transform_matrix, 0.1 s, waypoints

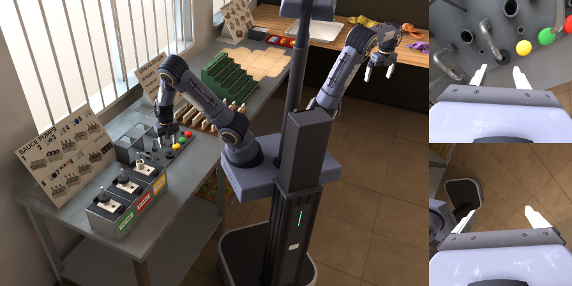R 182 -567 377, 0 0 -100, 0 -100 0, 110. L 338 430 96, 0 0 -100, 21 -98 0, 58. Base. Camera -1102 655 1232, 75 -24 -62, -30 -95 0
right matrix: 1.000 0.000 -0.001 0.182 0.000 -1.000 0.001 -0.567 -0.001 -0.001 -1.000 0.377; gripper: 0.110
left matrix: 0.977 0.213 -0.004 0.338 0.213 -0.977 0.001 0.430 -0.003 -0.001 -1.000 0.096; gripper: 0.058
base: 0.000 0.000 0.000

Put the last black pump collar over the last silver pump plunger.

right matrix: 1.000 0.000 -0.001 0.183 0.000 -1.000 0.001 -0.567 -0.001 -0.001 -1.000 0.377
left matrix: 0.968 0.253 0.002 0.344 0.253 -0.968 -0.001 0.423 0.002 0.001 -1.000 0.057
